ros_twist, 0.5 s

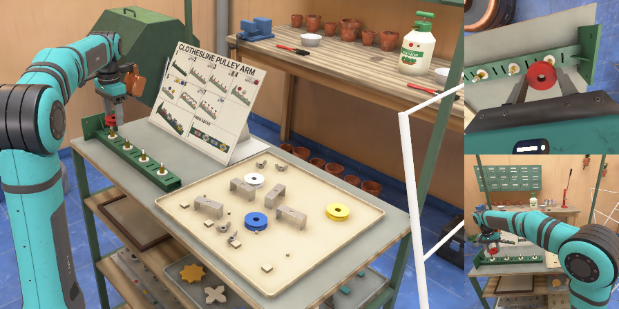R 434 500 100, 0 0 -100, -10 100 0, 55. Camera -21 -685 667, 53 69 -49, 80 -61 2

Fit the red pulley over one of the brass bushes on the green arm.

twist: {linear: {x: -0.006, y: 0.022, z: -0.027}, angular: {x: 0.00, y: 0.00, z: -0.02}}
gripper: {position: 0.044}
